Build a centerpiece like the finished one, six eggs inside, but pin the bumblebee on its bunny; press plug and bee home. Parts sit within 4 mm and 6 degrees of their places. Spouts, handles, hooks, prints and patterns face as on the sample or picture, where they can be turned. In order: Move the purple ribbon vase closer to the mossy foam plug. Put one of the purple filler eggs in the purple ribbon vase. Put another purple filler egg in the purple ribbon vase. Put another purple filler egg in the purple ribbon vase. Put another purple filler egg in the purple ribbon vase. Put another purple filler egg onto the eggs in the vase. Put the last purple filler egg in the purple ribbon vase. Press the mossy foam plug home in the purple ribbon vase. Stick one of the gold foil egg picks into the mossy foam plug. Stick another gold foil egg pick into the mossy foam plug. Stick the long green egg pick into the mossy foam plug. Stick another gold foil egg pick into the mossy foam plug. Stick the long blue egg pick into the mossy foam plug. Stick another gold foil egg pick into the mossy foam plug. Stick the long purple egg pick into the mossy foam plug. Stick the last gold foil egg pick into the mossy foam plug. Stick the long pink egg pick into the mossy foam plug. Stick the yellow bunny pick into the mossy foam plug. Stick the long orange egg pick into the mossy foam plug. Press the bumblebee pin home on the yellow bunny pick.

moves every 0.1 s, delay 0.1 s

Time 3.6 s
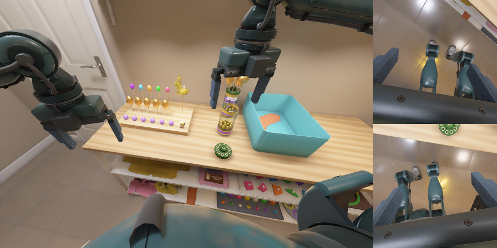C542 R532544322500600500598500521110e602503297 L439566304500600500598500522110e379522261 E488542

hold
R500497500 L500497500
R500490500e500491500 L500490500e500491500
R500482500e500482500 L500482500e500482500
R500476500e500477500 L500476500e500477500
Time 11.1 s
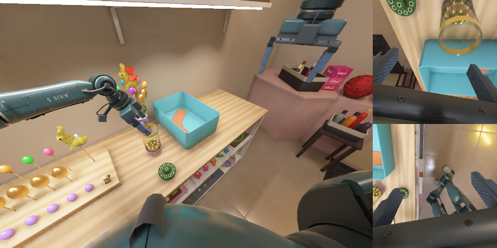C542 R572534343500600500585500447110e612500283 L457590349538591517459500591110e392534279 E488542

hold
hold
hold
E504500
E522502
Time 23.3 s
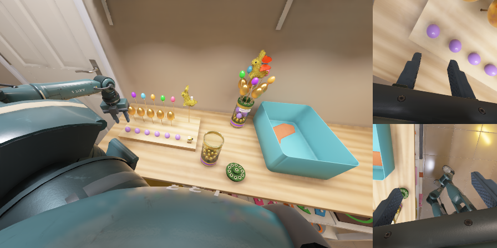C546 R634531249500600500515500401110e614498180 L415619369500600499599500514043e389540303 E537546

L493522513501505500500
L495513508500503500500
L498505504
hold
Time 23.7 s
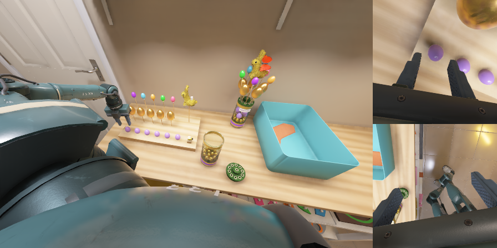C546 R634531249500600500515500401110e614498180 L412629374500600500600500505043e393540311 E537546

hold
hold
hold
L500505500
L501512499
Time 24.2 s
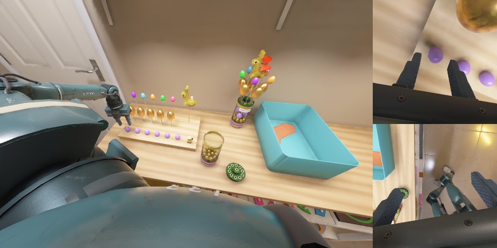C546 R634531249500600500515500401110e614498180 L412630375500600500600500505043e394540311 E537546

L501519499
L501523500
L500521500501500500500
L501514500
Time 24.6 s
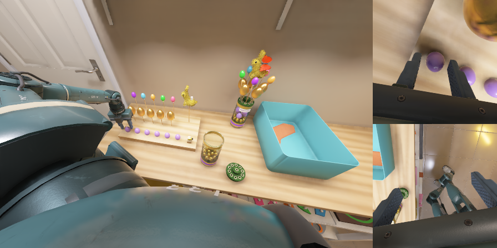C546 R634531249500600500515500401110e614498180 L412638374500600500600500505043e396540315 E537546

L501507501
L500502500
L500500500
L500500500500500500485
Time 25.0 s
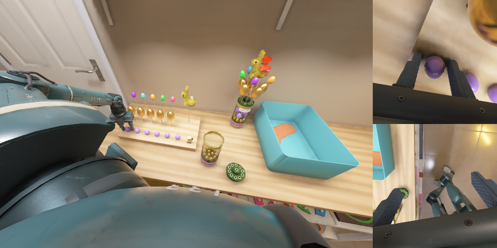C546 R634531249500600500515500401110e614498180 L412641374500600500600500505043e398540317 E537546

hold
hold
hold
hold
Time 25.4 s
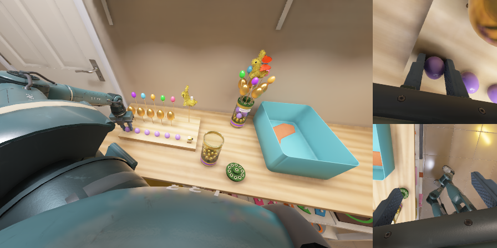C546 R634531249500600500515500401110e614498180 L412641374500600500600500505030e398540317 E537546

hold
L500494500500500500497
L501487500500501500497
L504480498500502500497
L509476496500502500500
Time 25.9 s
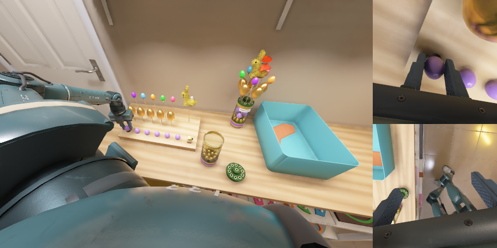C546 R634531249500600500515500401110e614498180 L413637374500600500600500504030e397540316 E537546

L520471491499503500500
L531469487499505500500
L540470485500506500500
L543472483500506500500
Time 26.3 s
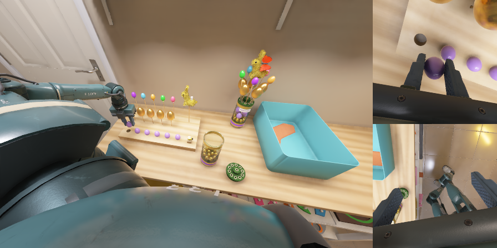C546 R634531249500600500515500401110e614498180 L423625370500600500600500498030e392540310 E537546

L545475482500505499500
L547477481499505499500
L548479481499506500500
L548481481499506500500
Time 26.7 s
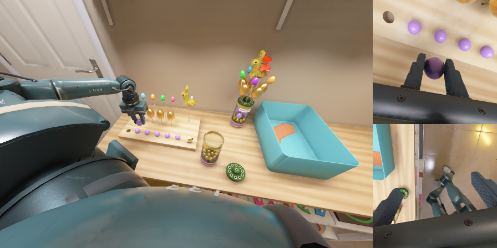C546 R634531249500600500515500401110e614498180 L442614362500600500599500490030e392539309 E537546

L548483480500506500500
L548484480500506500500
L549485481500506499500
L550486481499506499500
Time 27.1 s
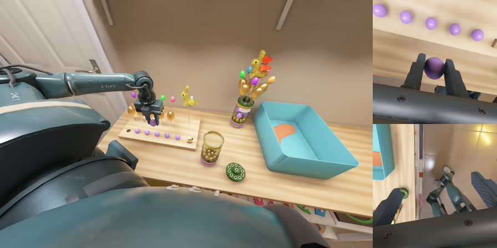C546 R634531249500600500515500401110e614498180 L463606354499600501598501481030e398538317 E537546

L551487480499506500500
L551488479500506500500
L551489480500507500500e538492528
L550490480500507500500e541490527
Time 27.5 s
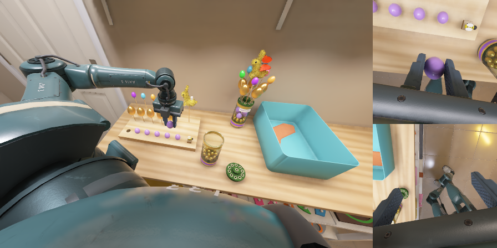C546 R634531249500600500515500401110e614498180 L485601345500600500596501472030e410536329 E537546

L551490480500506499500
L550490480500506499500
L551491479499506500500
L550493479500506500500
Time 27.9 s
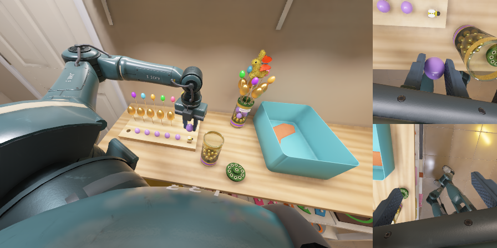C546 R634531249500600500515500401110e614498180 L507596337500600500593501463030e430533340 E537546

L546496481500506499500e550494509
L539499484500505499500
L528501489500503499500
L517503493500502500500
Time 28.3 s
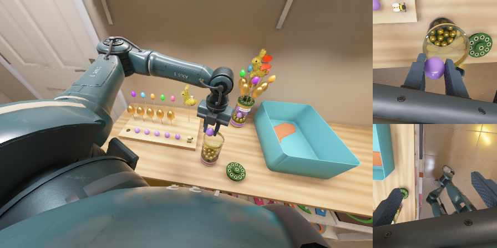C546 R634530249500600500515500401110e614498180 L525594329500600500590500456030e451530345 E537546

L507503497
hold
L500500500500500499500
hold
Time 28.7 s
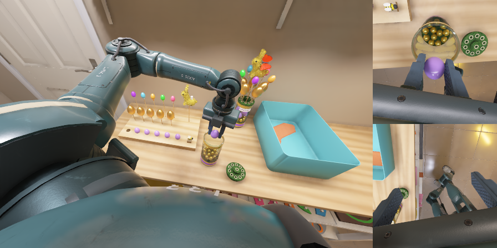C546 R634530249500600500515500401110e614498180 L528595328500600500589501454030e457530345 E537546

L500501500
L500505501
L500511501
L500520501
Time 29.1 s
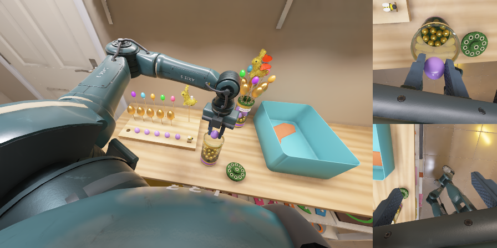C546 R634530249500600500515500401110e614498180 L528596328500600500589500455030e456531345 E537546

L500529500
L500535500
L500537500
L499536500
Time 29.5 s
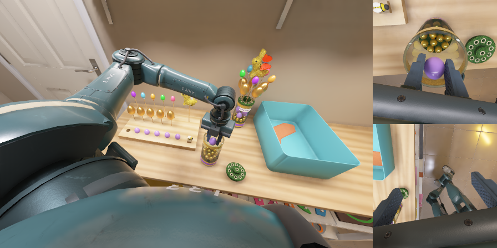C546 R634530249500600500515500401110e614498180 L528609328500600500589500454030e458536346 E537546

L499532500500500500506
L500523500e505509499
L500514500e505504499
L500507500
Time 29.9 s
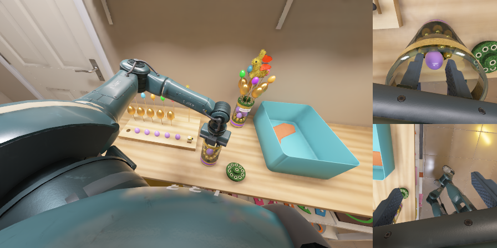C546 R634530249500600500515500401110e614498180 L528622328500600500589500454036e459543345 E537546

hold
hold
L500494500
L500487500
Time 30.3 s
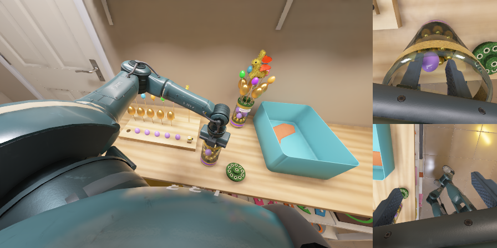C546 R634531249500600500515500401110e614498180 L528623328500600500589500455036e460544345 E537546

L500475500
L501465500
L500460500
L500460500500500500507
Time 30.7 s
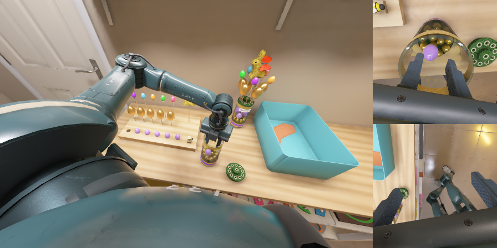C546 R634531249500600500515500401110e614498180 L528611328500600500589500455036e458539346 E537546

L496468502500499500500
L491477504500498501500
L479483509499496501500
L467487514499495500500
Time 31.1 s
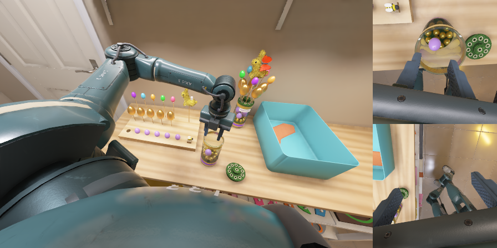C546 R634531249500600500515500401110e614498180 L525598329500600500590500456043e454533346 E537546

L457492517500494500500e453496492
L452498519500494500500e449497488
L451504521500494500500
L451509521500493500500
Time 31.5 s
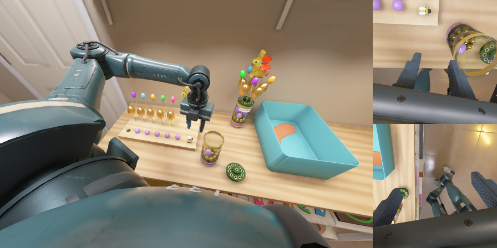C546 R634531249500600500515500401110e614498180 L507596337501600500593499465043e435532342 E537546

L451514520500493501500
L452516520500493501500
L453519519500493501500
L454521519500493500500
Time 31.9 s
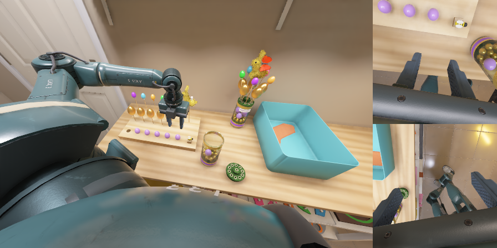C546 R634531249500600500515500401110e614498180 L486602346500600500597500475043e415535333 E537546

L455522519500493500500
L455523518500492500500
L455523518500493501500
L454522519501493501500
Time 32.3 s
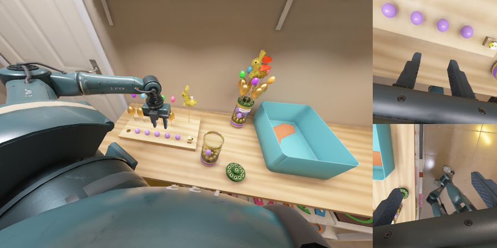C546 R634531249500600500515500401110e614498180 L466612353500600500599500486043e402538322 E537546

L454520519501493500500
L453519519500493500500
L453518519500493500500
L454518519500493500500
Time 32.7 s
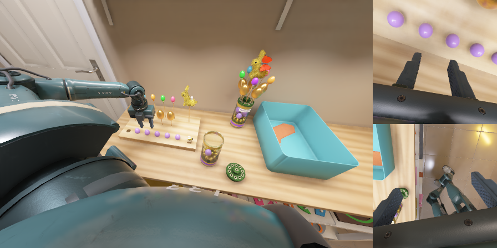C546 R634531249500600500515500401110e614498180 L446620362500600500600500496043e396538315 E537546

L459518517500494501500e497502494
L466517514501496501500e499503498
L477514509501497500500e501501500
L487510505e502500502
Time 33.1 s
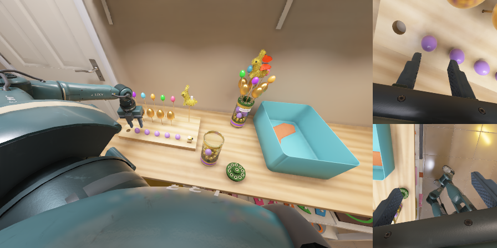C546 R634530249500600500515500401110e614498180 L430627368500600500600500504043e394538312 E537546

L495505503e502500502
Le501501500
hold
hold
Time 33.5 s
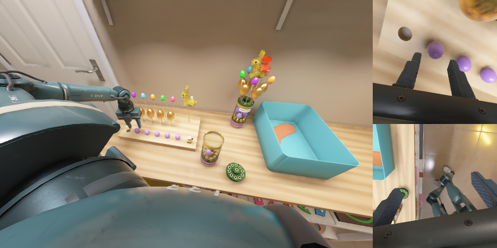C546 R634531249500600500515500401110e614498180 L428630370500600500600500505043e395539313 E537546

L500505499
L501512500
L501519500
L500522501
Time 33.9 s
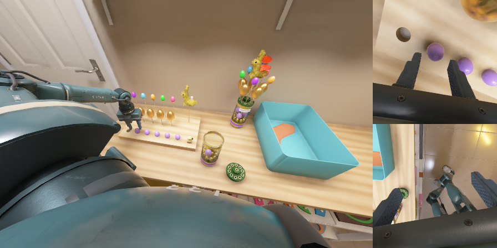C546 R634531249500600500515500401110e614498180 L428633369500600500600500505043e395539314 E537546

L500520500
L500514500
L500507500
L500502500
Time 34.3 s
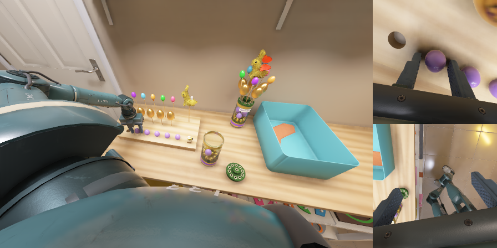C546 R634531249500600500515500401110e614498180 L428641369500600500600500505043e398540318 E537546

hold
L500500500500500500485
hold
hold
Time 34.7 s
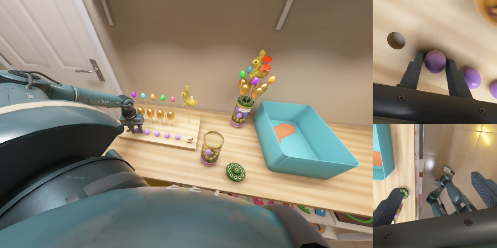C546 R634531249500600500515500401110e614498180 L428641369500600500600500505033e399540318 E537546

L500500500500500500496
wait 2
L500494500
L500488499
L503481498500499500500
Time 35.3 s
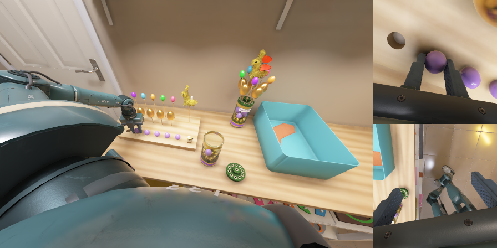C546 R634531249500600500515500401110e614498180 L428640369500600500600500505030e398540318 E537546

L508475497500497500500
L519470494500495500500
L529467489499495500500
L536467487499495500500
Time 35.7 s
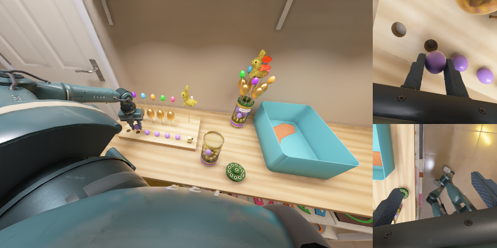C546 R634531249500600500515500401110e614498180 L432630368500600501600500509030e395539313 E537546

L540470485500494500500
L543473484500493500500
L544475483500493500500
L545477483500494500500
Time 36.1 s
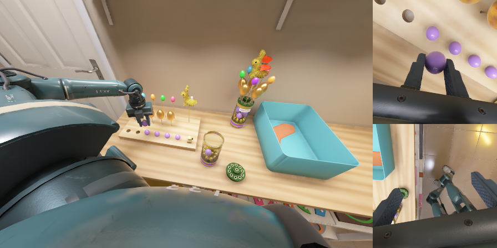C546 R634531249500600500515500401110e614498180 L448616362500600501598500518030e396538314 E537546

L547478483499494499500
L548481483499493499500
Re500500500 L547483482500493500500e525494525
L548484482500493500500
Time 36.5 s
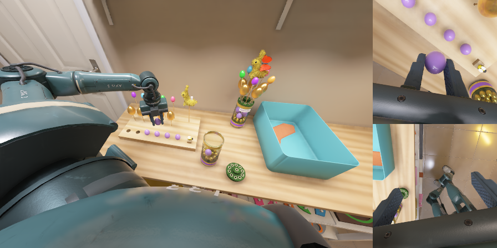C546 R634531249500600500515500401110e614498180 L468607354500600500596500527030e402538322 E537546

L548484483500493500500
L548487481500493500500
L549488481500493499500
L550489481500492499500
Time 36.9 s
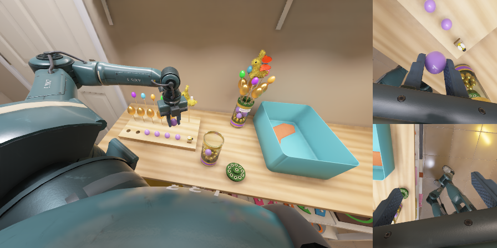C546 R634531249500600500515500401110e614498180 L489600346499600500593501537030e416535334 E537546

L549490482500492499500
L549491481500493500500e549493517
L549492482500494500500e551491513
L545495483500494499500
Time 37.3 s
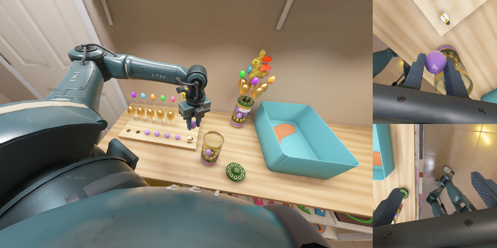C546 R634531249500600500515500401110e614498180 L510596338499600500588500547030e436532342 E537546

L538499485500495499500
L527502490500496499500
L516504494
hold
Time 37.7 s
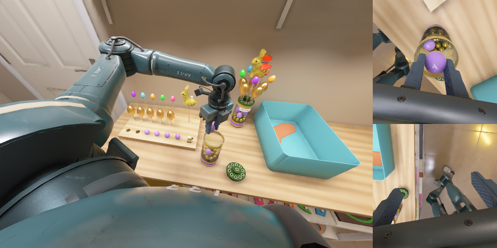C546 R634530249500600500515500401110e614498180 L526594332500600500585500553030e454530345 E537546

L501501500
hold
L500500500
L500501500
L500505500
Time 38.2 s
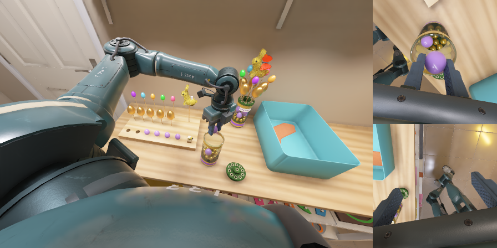C546 R634530249500600500515500401110e614498180 L528595332500600500584500554030e455530345 E537546

L499510500
L499519501
L499528501
L499534501
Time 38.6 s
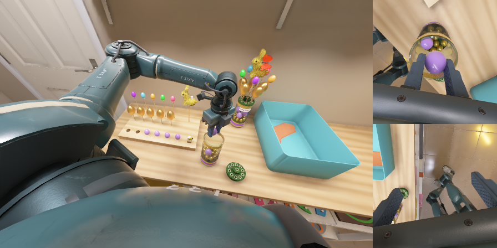C546 R634530249500600500515500401110e614498180 L528599332500600500584500554030e456532346 E537546

L500536500
L500535500
L500531500500500500510e507513499
L500523501500500500506e506508499
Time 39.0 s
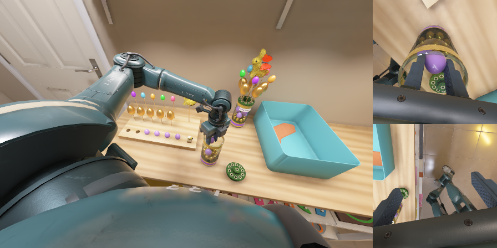C546 R634530249500600500515500401110e614498180 L528614332500600500584500554030e457540346 E537546

L500514500
L499507500500500500495
hold
L500500500
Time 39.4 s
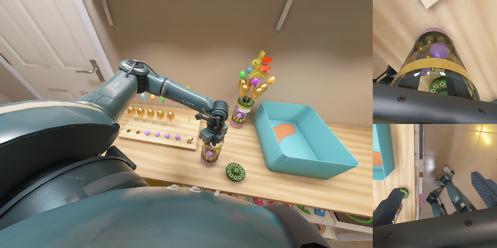C546 R634531249500600500515500401110e614498180 L528623332500600500584500554034e459544345 E537546

hold
hold
hold
L500494500
